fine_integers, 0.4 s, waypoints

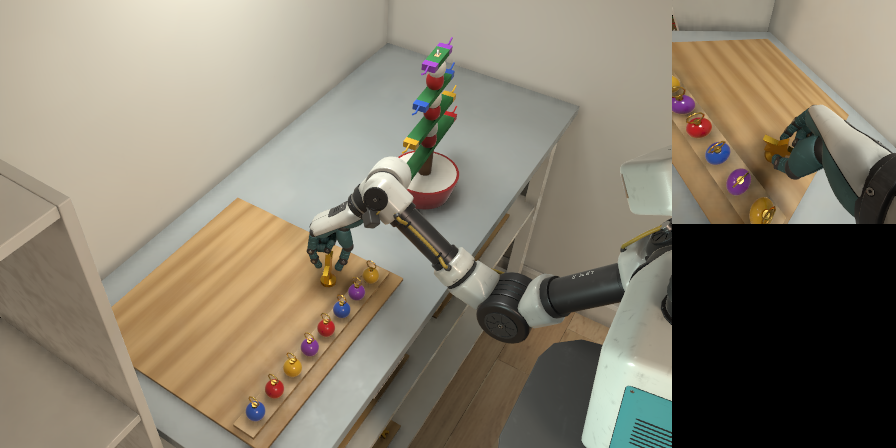R 621 -144 61, -8 19 -98, 93 38 0, 13, tips 15 27 124, 15 66 126, 6 44 74, -10 40 66, -22 39 59. Base. Camera 120 622 1074, 38 -60 -70, -85 -53 0
62062,-14388,6122,-16506,-24632,-1771,1307,1482,2694,12408,1503,6647,12550,630,4354,7398,-1006,4041,6608,-2168,3931,5939,0,0,0

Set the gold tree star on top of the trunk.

62035,-14381,6135,-16510,-24625,-1759,550,1482,3193,12409,1505,6056,12554,635,4361,7398,-1010,4059,6597,-2151,3944,5893,0,7,1
